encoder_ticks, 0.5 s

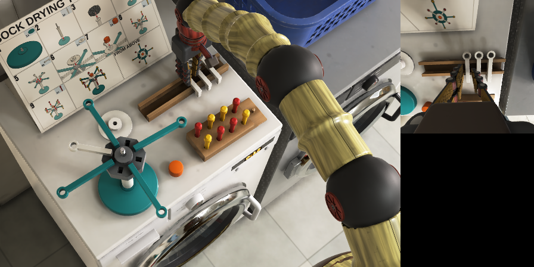R joints 25 59 22 49 0 49 -12, 724 -322 73, 0 0 -100, -23 -97 0, 22. Torso joints 410. Base. Camera 253 343 1496, 22 -35 -91, -78 -62 5
2332,2724,2302,2609,2050,2603,1915,22,410,0,0,2048

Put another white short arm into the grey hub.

2333,2754,2301,2591,2050,2592,1914,22,410,0,0,2048
